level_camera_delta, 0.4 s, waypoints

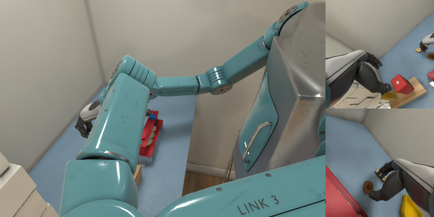R -155 592 590, 0 100 0, -100 0 2, 55, tips 15 12 124, 24 81 125, 7 82 125. L -154 379 348, 0 100 1, 98 0 -21, 61, tips 15 -9 124, 24 -85 125, 6 -85 125. Base. Camera 657, 0 63 77, 100 0 0

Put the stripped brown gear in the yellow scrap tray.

R500517500500500500491t500506500i500496500m500496500 L500500500502500501499t500500500i500500500m500499500 B500500500
